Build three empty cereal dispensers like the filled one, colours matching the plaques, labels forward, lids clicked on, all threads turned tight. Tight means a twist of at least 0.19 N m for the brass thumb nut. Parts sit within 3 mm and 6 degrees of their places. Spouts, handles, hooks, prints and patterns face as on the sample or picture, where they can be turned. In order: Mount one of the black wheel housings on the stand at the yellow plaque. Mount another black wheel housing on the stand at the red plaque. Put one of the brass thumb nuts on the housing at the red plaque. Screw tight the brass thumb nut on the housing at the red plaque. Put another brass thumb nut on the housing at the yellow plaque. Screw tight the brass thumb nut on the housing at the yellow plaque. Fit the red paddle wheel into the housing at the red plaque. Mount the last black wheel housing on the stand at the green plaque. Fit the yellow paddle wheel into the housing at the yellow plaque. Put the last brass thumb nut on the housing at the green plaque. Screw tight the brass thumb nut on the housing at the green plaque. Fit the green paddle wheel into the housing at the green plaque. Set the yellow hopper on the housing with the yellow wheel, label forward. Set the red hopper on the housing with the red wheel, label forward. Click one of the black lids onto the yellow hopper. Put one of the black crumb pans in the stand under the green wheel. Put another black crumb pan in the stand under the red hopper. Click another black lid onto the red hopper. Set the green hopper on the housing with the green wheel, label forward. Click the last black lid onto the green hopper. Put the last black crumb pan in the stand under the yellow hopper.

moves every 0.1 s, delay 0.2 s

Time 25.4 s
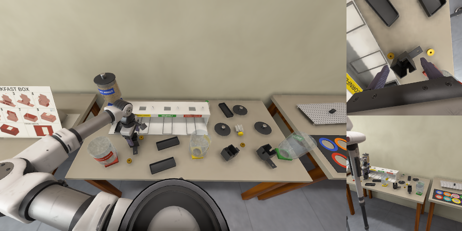C548 R445658354499600500487500401084e414577274 E501549

R490504506500480500500e500507500
R489506506500480500500
R491509505500481500500
R495513503500483500500
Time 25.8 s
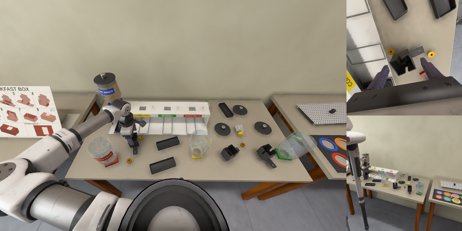C548 R442659356499600500511500401084e414579274 E501549

R498521501500489500500
R499527500
R500526500
R501520500
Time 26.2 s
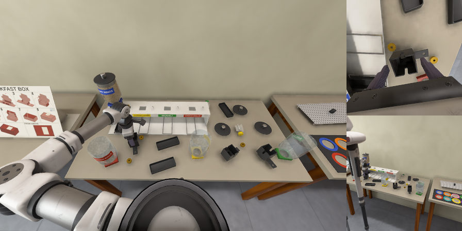C548 R440665357499600499528500404084e414581275 E501549

R500511500
hold
hold
R500499500500500500474
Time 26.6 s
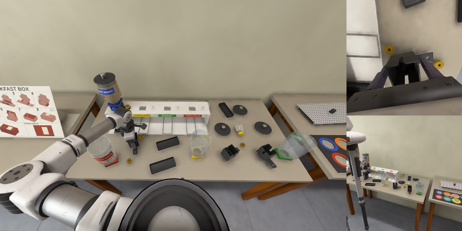C548 R440672357499600499527500404084e415586276 E501549

hold
hold
hold
hold
hold
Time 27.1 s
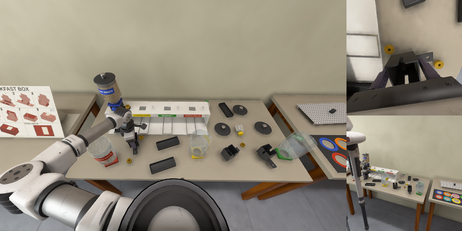C548 R440672357499600499527500404068e415586276 E501549

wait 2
R500490500
R500479501500499500500
R500470503500494500500
R500468506500489500500
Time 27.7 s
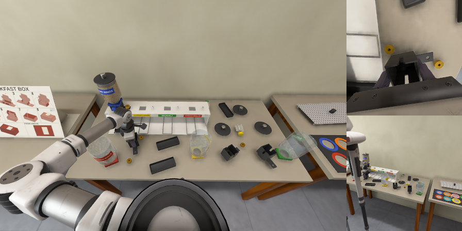C548 R440671357499600499527500404061e415585276 E501549

R501467511500485500500
R501467516500483500500e503488512
R502468520500482500500e504490515
R502470523500481500500
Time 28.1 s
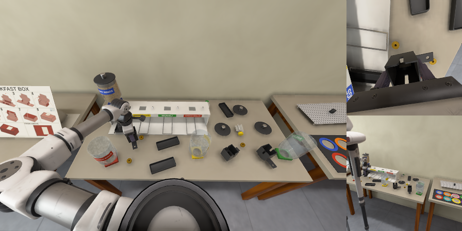C548 R440658359499600500540500408061e414578276 E501549

R502472525500481500500
R502473527500481500500
R503475528500481500500
R504476530500480501500
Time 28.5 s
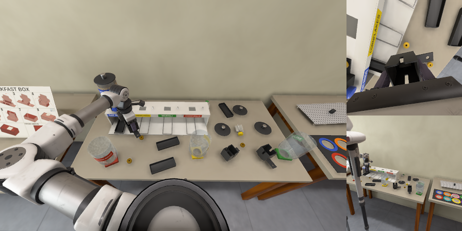C548 R441646368499600500563500422061e416574283 E501549

R505478531500480501500
R506481533500480500500
R507485534500481500500
R508489534500481500500
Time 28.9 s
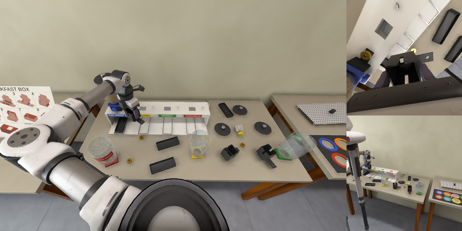C548 R443636381499600499582500443061e421570294 E501549

R509495533500481501500
R510502530501481501500
R509509525501482501500
R507513520501482500500
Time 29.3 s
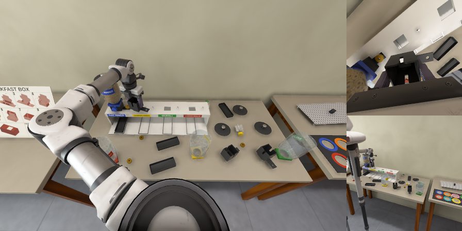C548 R446631394499600499594500467061e429568307 E501549

R504513514500483500500
R502511509500484500500
R501506504500490500500
hold
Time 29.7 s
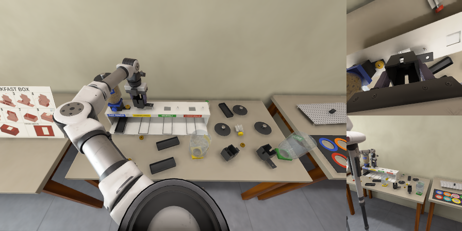C548 R449636403499600499600501495061e436572316 E501549

hold
R500500500
hold
R502504500
R503508499
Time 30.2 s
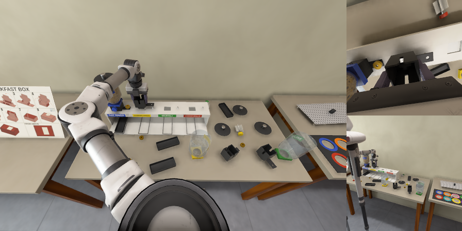C548 R449637404499600499600501501061e436572316 E501549

R503513499501500500500
R501515499
R500516500
R500514500
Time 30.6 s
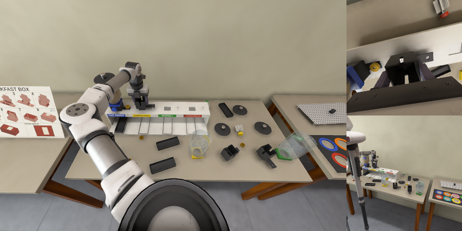C548 R450642404499600500600501501061e436574316 E501549

R501508500
hold
R500501500
hold
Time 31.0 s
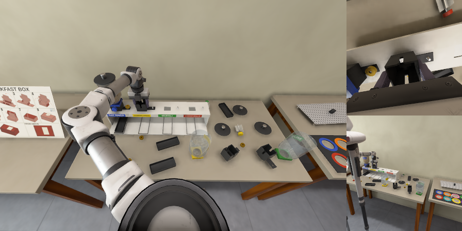C548 R450645404500600500600500501061e436576316 E501549

hold
R501501500
R503501500500500500512
hold
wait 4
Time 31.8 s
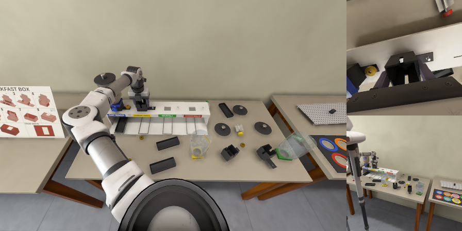C548 R451645404500600500600500501073e436576316 E501549

hold
hold
R500488500
R500476500
R501467500
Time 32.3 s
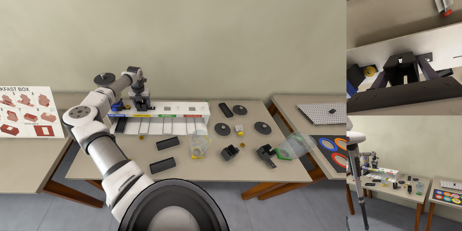C548 R451645404500600500600500501073e436576316 E501549

R505467499500500500510
R517473497
R531482494
R544491491499499500500
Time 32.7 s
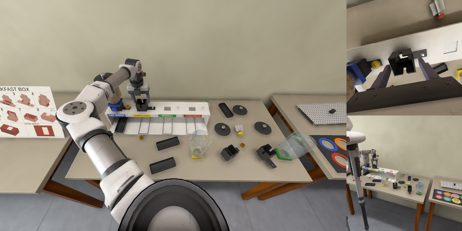C548 R452632404500600500600500501073e436569315 E501549

R552496488499498500500
R556500487500497500500
R556503486500496500500
R556505485500495500500
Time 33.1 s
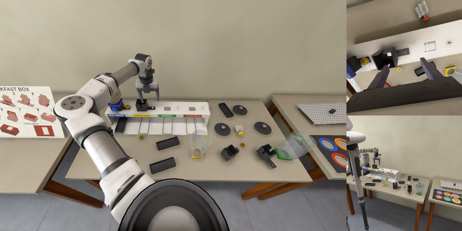C548 R468629401499600500600501502083e437566316 E501549

R555506484499495499500
R555507483499495499500e514504513
R554508482500494500500e516504514
R554509481500493500500e518504515
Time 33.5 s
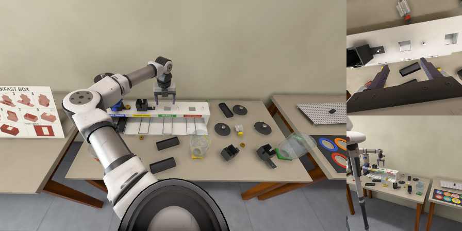C548 R491631395499600500600501509083e442565320 E501549

R554509481500493500500
R553510480500493499500
R553510479500493500500
R552510477499492500500
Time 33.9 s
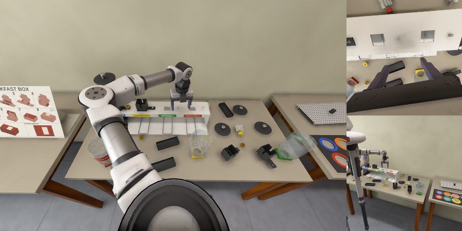C548 R516634387499600500598501519083e451567328 E501549

R552510476499492500500
R550511474500492499500
R549512473500493499500
R548512471500493500500
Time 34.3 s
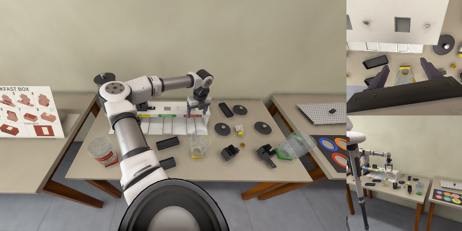C548 R537639378499600499595501530083e462568335 E501549

R547512469500494500500
R545513466500494500500
R542513463500494500500
R538514459500494500500
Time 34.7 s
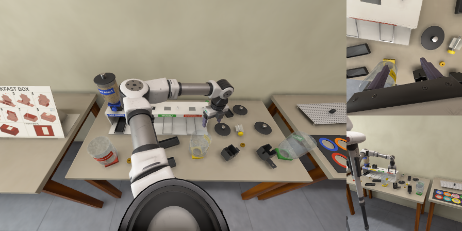C548 R555643368499600500593501538083e472569339 E501549

R534515456500495500500e528511507
R527516456499496500500
R520517459499497499500
R514518471
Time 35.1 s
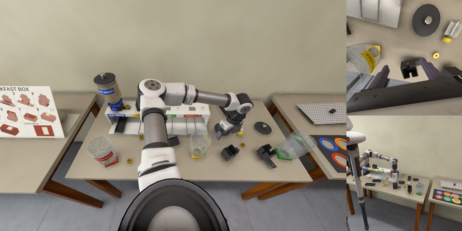C548 R573651349499600500589501546083e487574343 E501549

R511516483500499500500
R506510493
hold
R500500500
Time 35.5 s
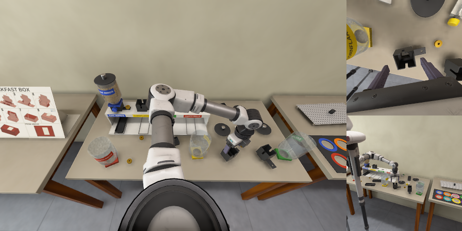C548 R578658339499600499588501548083e492578344 E501549

hold
R500501500
R499509502
R499519503
R499527502
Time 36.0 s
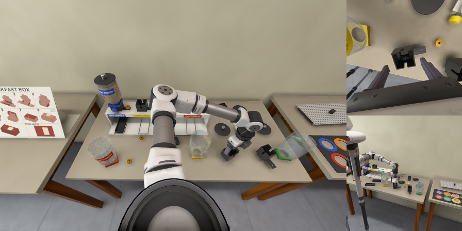C548 R579658339499600499588501548083e492578344 E501549

R500530501500501499500
R500526500
R500519500
R500510500
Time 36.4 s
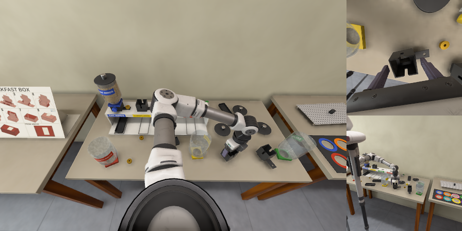C548 R578669340500600499588500548083e493585344 E501549

hold
hold
R499500500500500500474
hold
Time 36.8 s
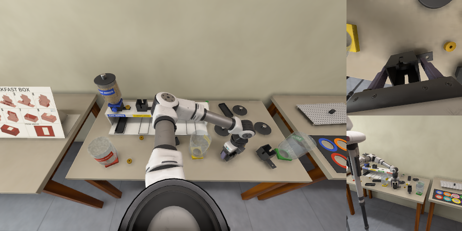C548 R578673340500600499588500548083e493586343 E501549

R500500500
hold
hold
hold
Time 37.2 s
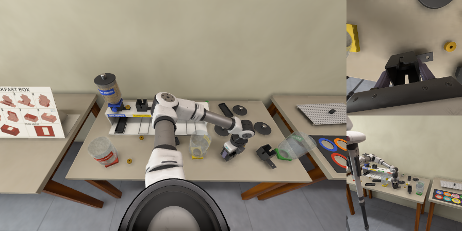C548 R578673340500600499588500548061e493586343 E501549

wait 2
R500489500
R499477501
R495467507
R490465514
R483464525
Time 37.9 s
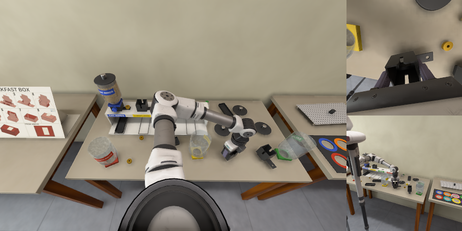C548 R578667340500600499588500548061e491582344 E501549

R477465532500501500500
R472469538500505500500
R471472540500509500500
R470475541500513500500
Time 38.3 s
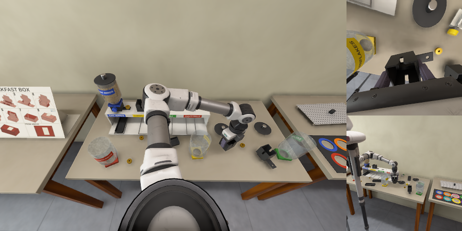C548 R570652350500600499589500546061e481573342 E501549

R470476542501516500500
R470478543501518500500
R469480544501518501500
R469483544500517500500e487500495
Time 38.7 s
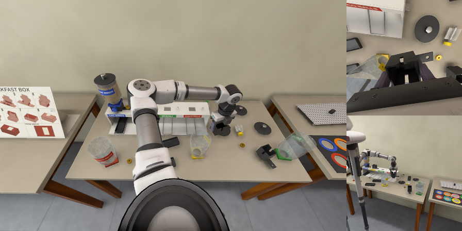C548 R558642367500600499596500528061e472568339 E501549

R468484545500515500500
R468488545500512500500
R468490545501508501500
R469497543501504501500
